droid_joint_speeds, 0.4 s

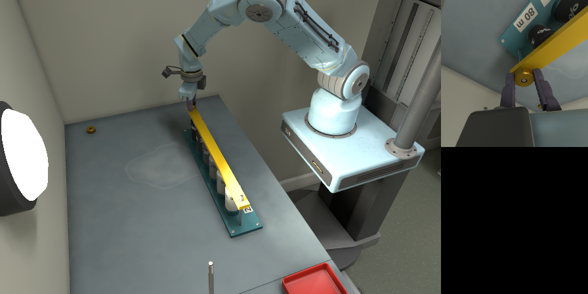R joints -13 46 -55 116 38 56 123, 466 -203 128, 1 0 -100, 54 84 0, 28. Torso joints 501. Camera 710 698 736, -27 -71 -65, -94 35 0

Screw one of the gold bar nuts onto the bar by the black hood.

[-0.03, 0.02, -0.04, 0.01, 0.02, 0.01, 0.18, 0.74, 0.000]
